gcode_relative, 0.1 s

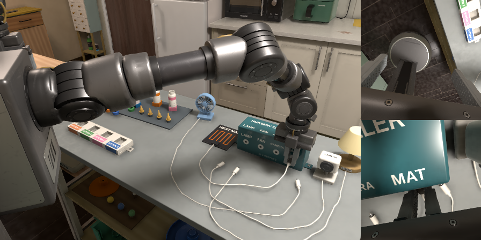R 108 -839 56, -2 2 -100, -79 -61 0, 12. L 383 -54 366, 0 0 -100, 0 -100 0, 110. Base. Camera -495 -328 665, 83 -21 -52, -27 -96 -5

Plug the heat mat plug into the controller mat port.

T1 G91 G1 X2.4 Y-3.9 Z-0.2 A0.0 B0.0 C0.0 S0.0
